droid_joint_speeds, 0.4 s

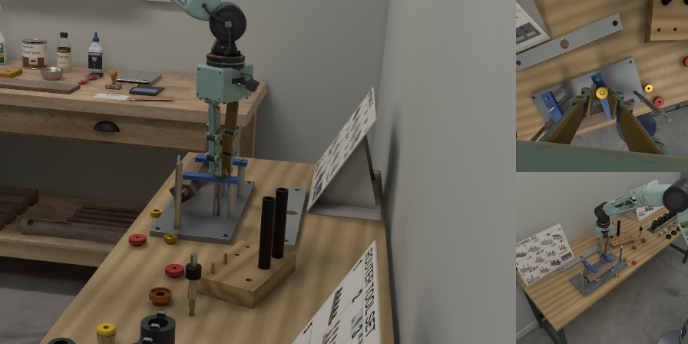R joints 12 33 91 0 56 40, 823 -165 1000, 0 -1 -100, -78 -63 0, 31. Torso joints 13. Camera 386 -1908 1558, 28 91 -30, 96 -27 6

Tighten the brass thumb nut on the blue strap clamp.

[0.00, 0.00, 0.00, 0.01, 0.01, 1.52, 0.99, 0.000]
